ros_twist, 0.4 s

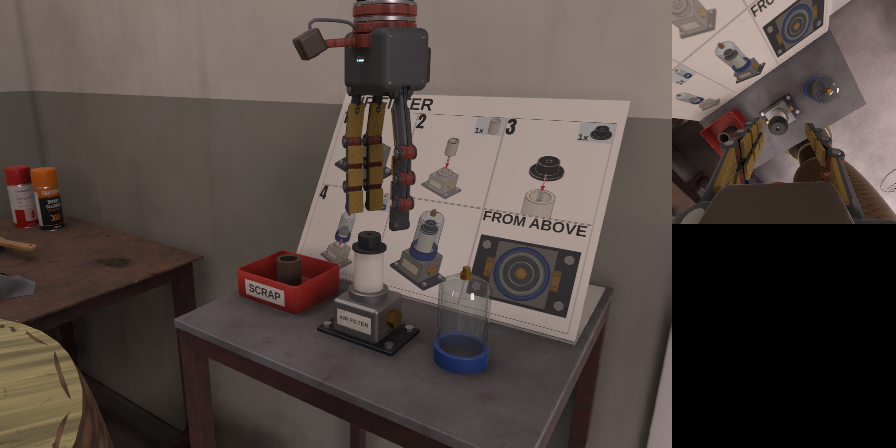R 510 107 162, 0 0 -100, -19 -98 0, 68. Camera 154 -320 305, 54 79 -29, 82 -57 0

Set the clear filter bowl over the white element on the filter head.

twist: {linear: {x: 0.066, y: -0.157, z: -0.005}, angular: {x: 0.01, y: 0.00, z: 0.65}}
gripper: {position: 0.068}
